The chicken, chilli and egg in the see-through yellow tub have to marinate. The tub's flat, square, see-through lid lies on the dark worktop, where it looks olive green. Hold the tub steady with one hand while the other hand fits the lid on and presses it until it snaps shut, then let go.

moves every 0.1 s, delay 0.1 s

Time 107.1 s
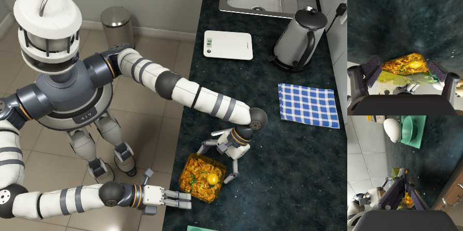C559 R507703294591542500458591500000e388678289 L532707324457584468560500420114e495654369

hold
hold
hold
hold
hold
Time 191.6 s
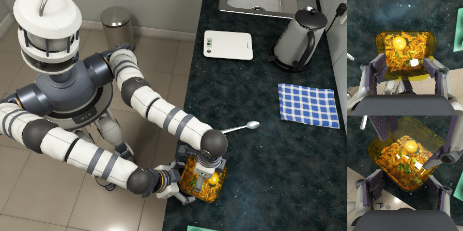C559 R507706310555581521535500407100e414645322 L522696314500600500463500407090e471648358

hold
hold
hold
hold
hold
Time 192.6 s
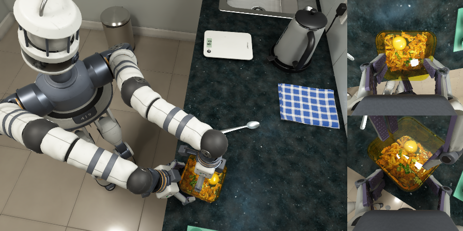C559 R507706310555581521535500407100e414645322 L522696314500600500463500407090e471648358

hold
hold
hold
hold
hold
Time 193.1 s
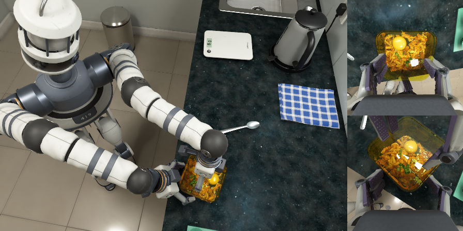C559 R507706310555581521535500406100e414645322 L522696314500600500463500407090e471648358

hold
hold
hold
hold
hold
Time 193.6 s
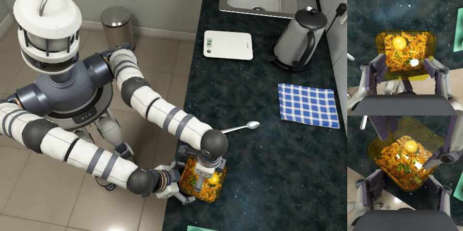C559 R507706310555581521535500406100e414645322 L522696314500600500463500407090e471648358

hold
hold
hold
hold
hold
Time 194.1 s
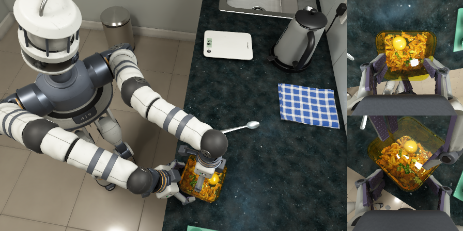C559 R507706310555581521535500406100e414645322 L522696314500600500463500407090e471648358

hold
L500501500
hold
hold
L500501501
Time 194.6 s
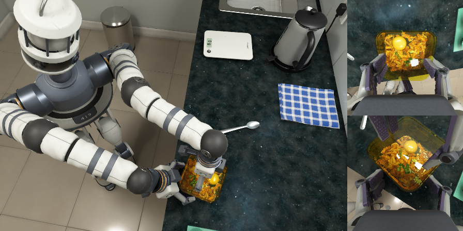C559 R507706310555581521535500407100e414645322 L522696314500600500463500407090e471648358

L500500501500499500500
hold
hold
hold
hold
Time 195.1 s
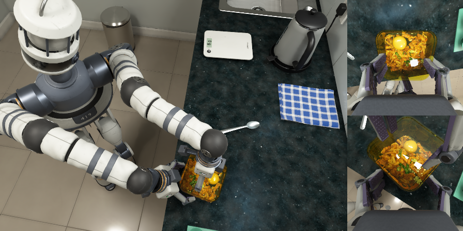C559 R507706310555581521536500407100e414645322 L522696315500600500463500407090e471647358

hold
hold
hold
hold
hold
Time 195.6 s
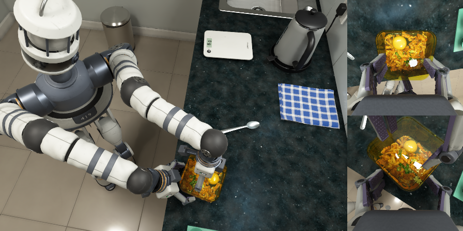C559 R507706310555581521536500407100e414645322 L521696315500600500463500407090e471647358

hold
hold
hold
hold
hold
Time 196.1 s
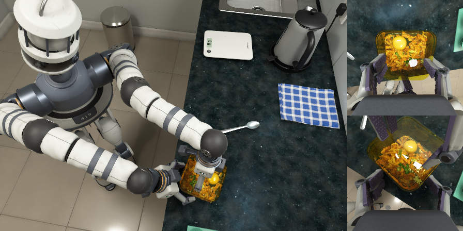C559 R507706310555581521536500407100e414645322 L521696315500600500463500407090e471647358

hold
hold
hold
hold
hold
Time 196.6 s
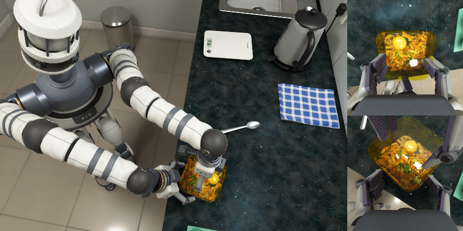C559 R507706310555581521535500407100e414645322 L522696315500600500463500407090e471647358

hold
hold
hold
hold
hold
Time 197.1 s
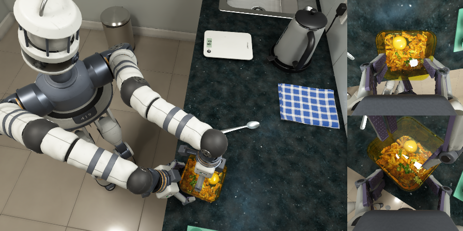C559 R507706310555581521535500407100e414645322 L522696315500600500463500407090e471647358

hold
hold
hold
hold
hold
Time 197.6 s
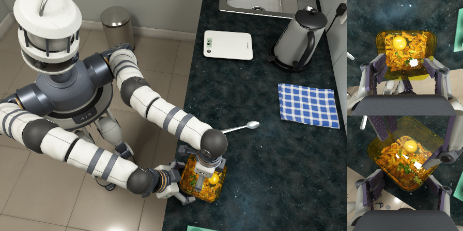C559 R507706310555581521535500407100e414645322 L522696315500600500463500407090e471647358

hold
hold
hold
hold
hold
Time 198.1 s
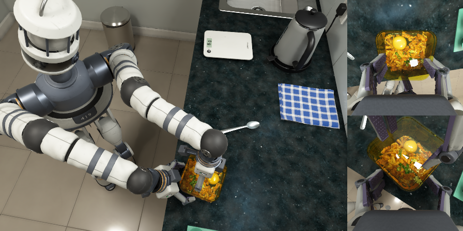C559 R507706310555581521535500407100e414645322 L522696315500600500463500407090e471647358

hold
hold
hold
hold
hold
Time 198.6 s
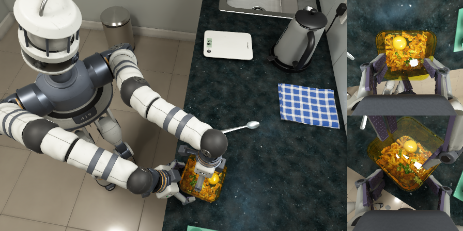C559 R507706310555581521535500407100e414645322 L522696315500600500463500407090e471647358

hold
hold
hold
hold
hold
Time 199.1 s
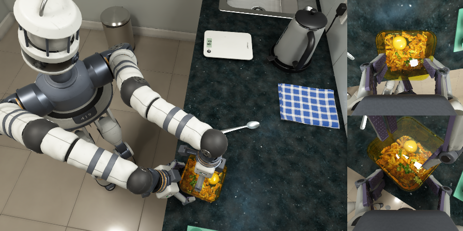C559 R507706310555581521535500407100e414645322 L522696315500600500463500407090e471647358

hold
hold
L500502500
R501500501 L500503500
L500504500e500497502
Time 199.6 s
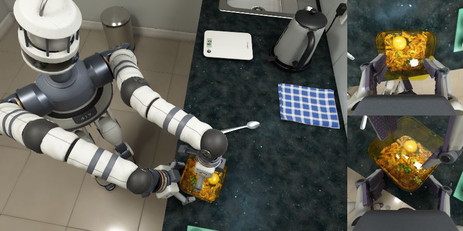C559 R507706310555581521535500406100e415645322 L521696315500600500463500407090e471647358

L500505500e500497502
L500507500e499497502
R502501500 L500508499e500499501
L500509499e500500500
R501500500 L500510499499500501497e498499500
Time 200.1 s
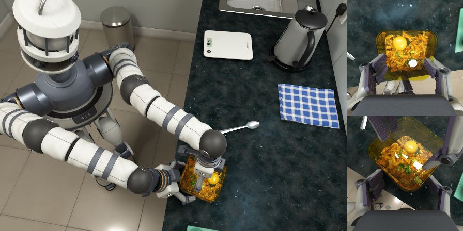C559 R508707310555581521536500407101e415646322 L522697315501600501463501407092e471646359

hold
L500509498498500502505
L500509498
hold
L500510498498500501500
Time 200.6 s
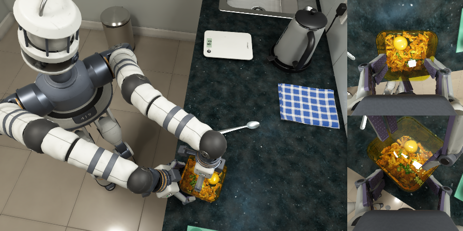C559 R508707310555581521535500406101e415646322 L522697315501600502463502407091e472646359

L500510498498500501508
hold
hold
hold
L500509497498500502506
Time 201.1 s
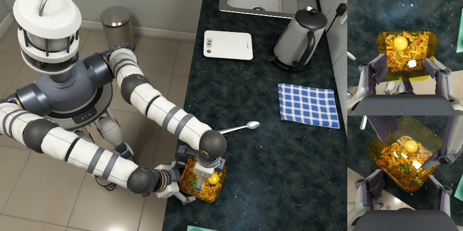C559 R508707310555581521535500406101e415646322 L522697315501600502463502407092e471646359

hold
L500509497498500501500
hold
hold
hold
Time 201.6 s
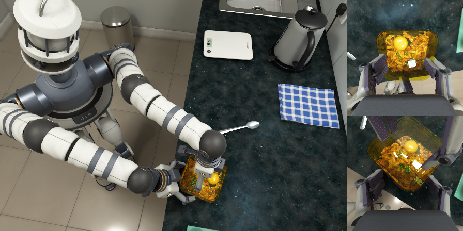C559 R508706310555581521535500406101e415645322 L522697315501600502463502407091e471646359

hold
hold
hold
hold
hold
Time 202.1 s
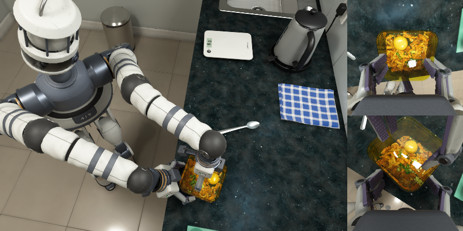C559 R508706310555581521535500406101e415645322 L522697315501600502463502407091e471646359

hold
hold
hold
hold
hold
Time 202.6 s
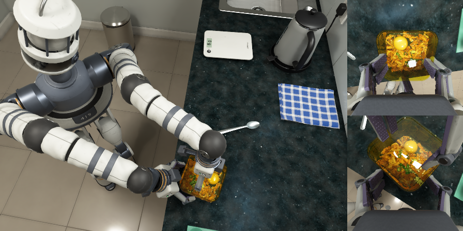C559 R508706310555581521535500406101e415645322 L522697315501600502463502407091e471646359

hold
hold
hold
hold
hold
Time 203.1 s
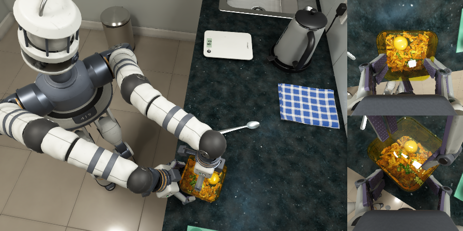C559 R508706310555581521535500406101e415645322 L522697315501600502463502407091e471646359

hold
hold
hold
hold
hold
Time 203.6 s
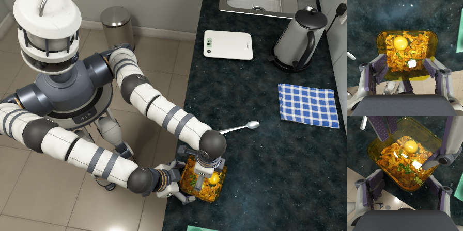C559 R508706310555581521535500406101e415645322 L522697315501600502463502407091e471646359

hold
hold
hold
hold
hold
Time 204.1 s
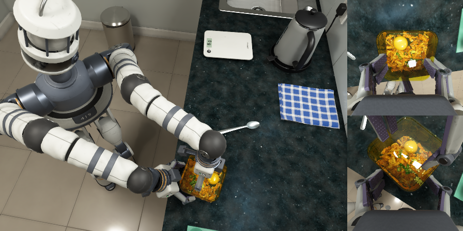C559 R508706310555581521535500406101e415645322 L522697315501600502463502407091e471646359

L500510498
hold
hold
hold
hold
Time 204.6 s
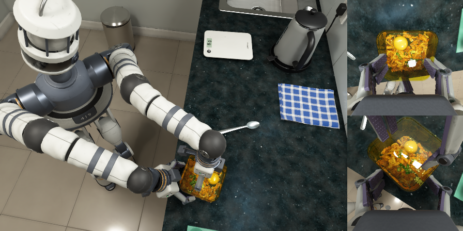C559 R508706310555581521535500406101e415645322 L522697315502600502463502407091e471646359

hold
hold
hold
hold
hold
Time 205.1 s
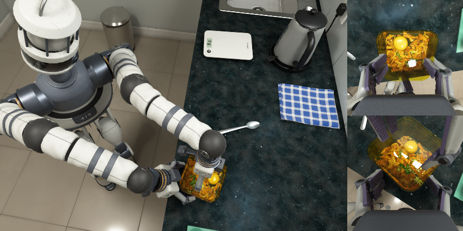C559 R508706310555581521535500406101e415645322 L522697315502600502463502407091e471646359

hold
hold
hold
hold
hold
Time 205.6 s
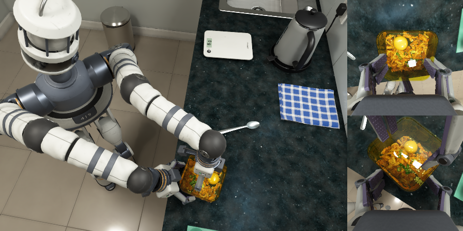C559 R508706310555581521535500406101e415645322 L522697315502600502463502407091e471646359

hold
hold
hold
hold
hold
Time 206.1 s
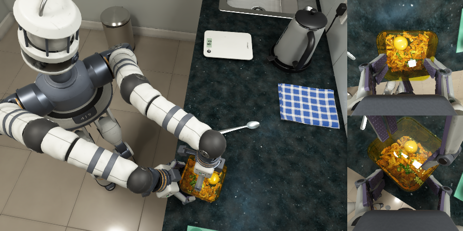C559 R508706310555581521535500406101e415645322 L522697315502600502463502407091e471646359

hold
hold
hold
hold
hold
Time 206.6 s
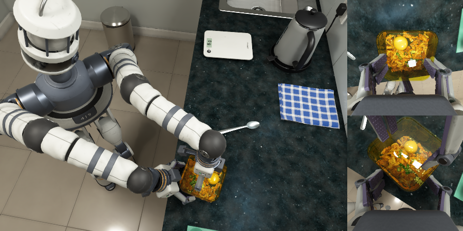C559 R508706310555581521535500406101e415645322 L522697315502600502463502407091e471646359

hold
hold
hold
hold
hold
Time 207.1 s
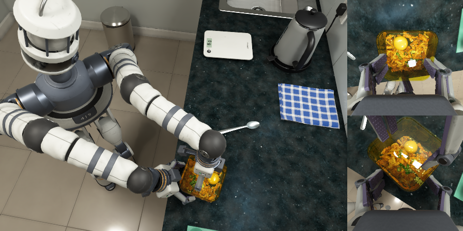C559 R508706310555581521535500406101e415645322 L522697315502600502463502407091e471646359

hold
hold
hold
hold
hold
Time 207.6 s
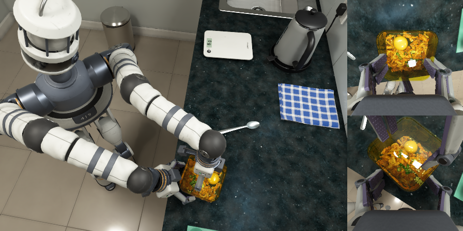C559 R508706310555581521535500406101e415645322 L522697315502600502463502407091e471646359

hold
hold
hold
hold
hold
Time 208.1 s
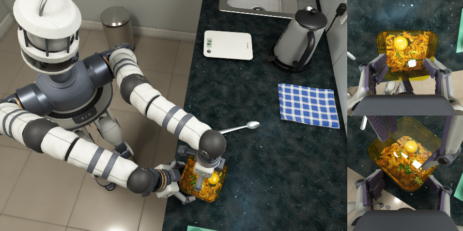C559 R508706310555581521535500406101e415645322 L522697315502600502463502407091e471646359

hold
hold
hold
hold
hold
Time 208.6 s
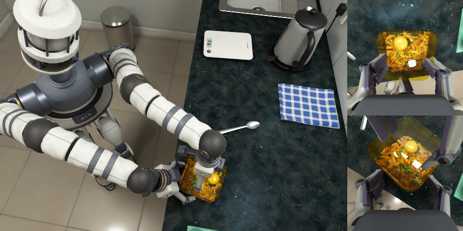C559 R508706310555581521535500406101e415645322 L522697315502600502463502407091e471646359

hold
hold
hold
hold
hold
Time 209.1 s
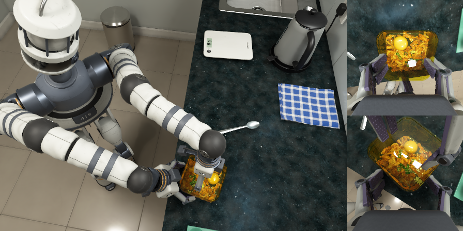C559 R508706310555581521535500406101e415645322 L522697315502600502463502407091e471646359

hold
hold
hold
hold
hold
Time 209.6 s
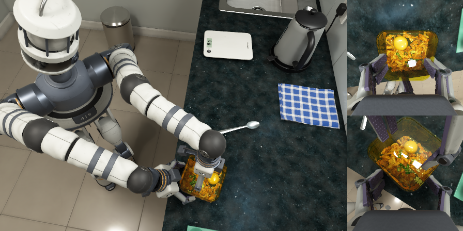C559 R508706310555581521535500406101e415645322 L522697315502600502463502407091e471646359

hold
hold
hold
hold
hold
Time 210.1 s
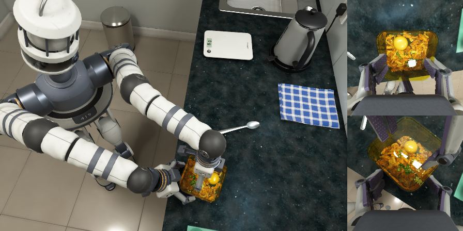C559 R508706310555581521535500406101e415645322 L522697315502600502463502407091e471646359

L500509497
L500505497
L500500498
L501497499498500502509
L502495502
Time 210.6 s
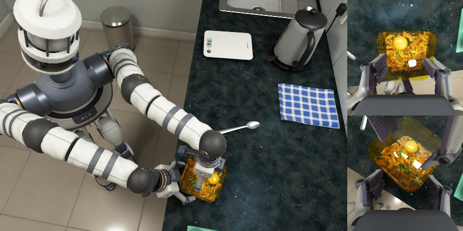C559 R508706310555581521535500406101e415645322 L522697315501600501463501407089e472645359

L504496507497500501500
L505498509
hold
hold
hold
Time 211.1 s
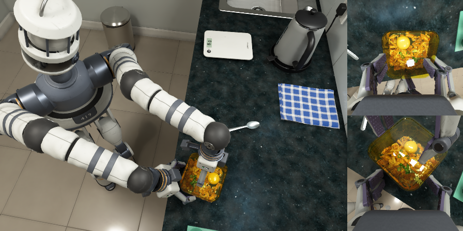C559 R508706310555581521535500406100e415645322 L523695317499600498463498407090e471643361

R500500500 L500500500
L500500500500500500500
hold
hold
L500501500
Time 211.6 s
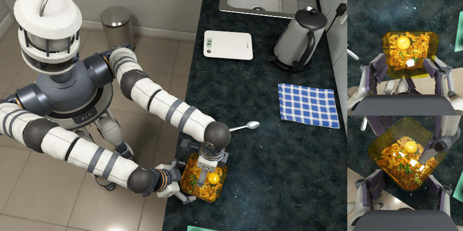C559 R508706310555581521535500406100e415645322 L523695317500600498463498407090e471643361

hold
hold
hold
hold
hold
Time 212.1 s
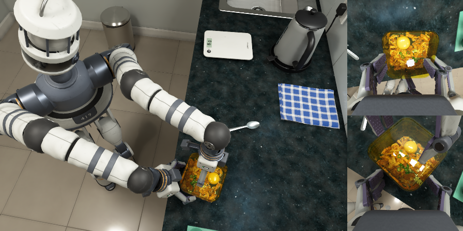C559 R508706310555581521535500406100e415645322 L523695317500600498463498407090e471643361

hold
hold
hold
hold
L500502501
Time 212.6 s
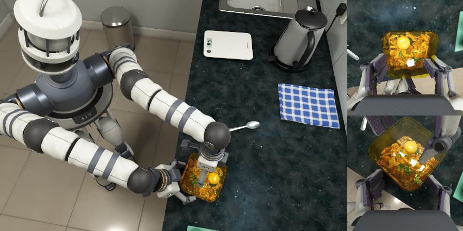C559 R508706310555581521535500406100e415645322 L523695317500600498463498407090e471643361

L501504502
L501505501e501498502
L500505500e501497503
L500503500
L500503500
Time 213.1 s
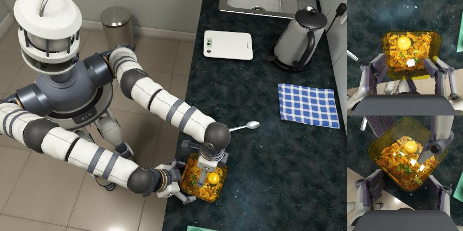C559 R508706310555581521535500406100e415645322 L523696318500600498463498407090e471642361

L500504500
hold
hold
hold
hold
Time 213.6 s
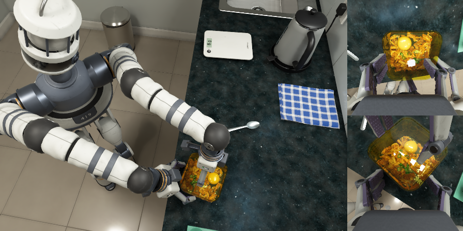C559 R508706310555581521535500406100e415645322 L523696318500600499463499407090e471642361

hold
hold
hold
hold
hold
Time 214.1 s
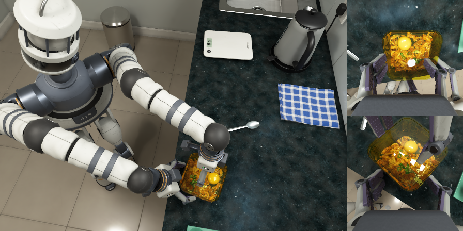C559 R508706310555581521535500406100e415645322 L523696318500600499463499407090e471642361

hold
hold
hold
hold
hold
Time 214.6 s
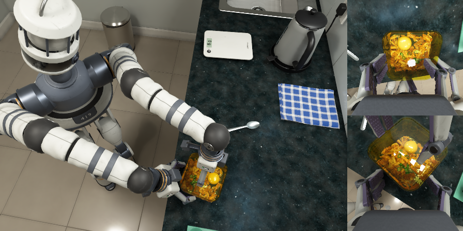C559 R508706310555581521535500406100e415645322 L523696318500600499463499407090e471642361

hold
hold
hold
hold
hold
